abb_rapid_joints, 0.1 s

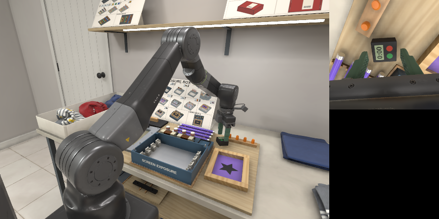R joints 12 59 58 0 63 41, 677 -197 859, 0 0 -100, -80 -60 0, 60. Torso joints 449. Base. Camera -158 -326 1286, 82 46 -34, 49 -87 0
MoveAbsJ [12.0,59.4,57.5,0.1,63.1,41.4], vmax, fine, tool0;
g_MoveTo 60.3;
Set_torso [449.4];
Set_base [0.0,0.0,0.0];

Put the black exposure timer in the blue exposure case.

MoveAbsJ [12.0,60.4,57.7,0.1,62.0,42.6], vmax, fine, tool0;
Set_base [0.1,0.0,0.0];
